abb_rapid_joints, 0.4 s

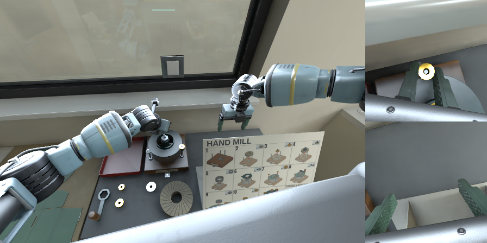R joints 113 48 -121 93 -82 69 -132, 486 -320 961, -2 -1 -100, -12 -99 1, 97. L joints 75 12 -80 75 45 -56 35, 594 -29 922, 51 -32 -80, -54 -84 0, 23. Torso joints 506. Base. Head -12 45. Camera 109 -17 1433, 69 -15 -71, -21 -98 0
T_ROB_R: MoveAbsJ [112.6,48.2,-121.4,92.9,-82.4,68.5,-132.3], vmax, fine, tool0;
T_ROB_R: g_MoveTo 96.7;
T_ROB_L: MoveAbsJ [75.3,12.2,-79.7,75.2,44.8,-56.3,35.2], vmax, fine, tool0;
T_ROB_L: g_MoveTo 23.2;
Set_torso [505.7];
Set_base [0.0,0.0,0.0];
Set_head [-12.0,45.0];

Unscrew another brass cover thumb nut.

T_ROB_R: MoveAbsJ [112.4,48.1,-121.4,92.8,-82.3,68.5,-132.3], vmax, fine, tool0;
T_ROB_L: MoveAbsJ [73.4,6.0,-78.5,73.2,30.4,-69.4,60.9], vmax, fine, tool0;
T_ROB_L: g_MoveTo 13.2;
Set_base [-0.2,0.1,0.0];
Set_head [-11.9,45.0];
